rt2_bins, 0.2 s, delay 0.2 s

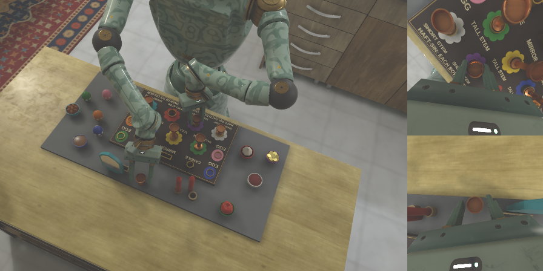R 696 61 46, 61 17 -77, 26 -97 -1, 49. L 404 138 56, 18 19 -97, 70 -71 0, 34. Base. Camera 1069 330 1096, -50 -12 -86, -37 92 9

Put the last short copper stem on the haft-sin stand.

0 128 128 128 128 128 128 182 128 129 128 128 128 128 104 128 128 128
